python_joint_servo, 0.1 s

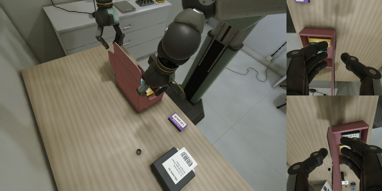R joints 115 33 -125 84 -60 28 -28, 625 -212 230, 4 20 -98, -99 16 -1, 26, tips 0 -22 145, 23 21 147, 0 21 146, -23 21 146. L joints 109 17 -118 70 -64 32 -37, 653 90 237, 0 -21 -98, 100 -7 2, 26, tips 0 23 144, 23 -21 146, 0 -21 146, -23 -21 147. Torso joints 773. Base. Camera 880 279 625, -41 -39 -82, -78 62 10
right.servo_j([2.009, 0.583, -2.180, 1.472, -1.050, 0.487, -0.487])
right.gripper.move(0.026)
right.move_thumb(0.000, -0.022, 0.145)
right.move_index(0.023, 0.021, 0.147)
right.move_middle(0.000, 0.021, 0.146)
right.move_ring(-0.023, 0.021, 0.146)
left.servo_j([1.910, 0.295, -2.057, 1.220, -1.114, 0.553, -0.646])
left.gripper.move(0.026)
left.move_thumb(0.000, 0.023, 0.144)
left.move_index(0.023, -0.021, 0.146)
left.move_middle(0.000, -0.021, 0.146)
left.move_ring(-0.023, -0.021, 0.147)
torso.move(0.773)
base.move(0.000, 0.000, 0.000)

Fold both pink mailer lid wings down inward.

right.servo_j([2.005, 0.579, -2.183, 1.457, -1.041, 0.492, -0.515])
right.move_thumb(0.000, -0.022, 0.144)
right.move_index(0.023, 0.020, 0.146)
right.move_ring(-0.023, 0.021, 0.147)
left.servo_j([1.906, 0.290, -2.058, 1.204, -1.110, 0.558, -0.654])
left.move_thumb(0.000, 0.023, 0.145)
left.move_index(0.023, -0.021, 0.147)
left.move_middle(0.000, -0.021, 0.147)
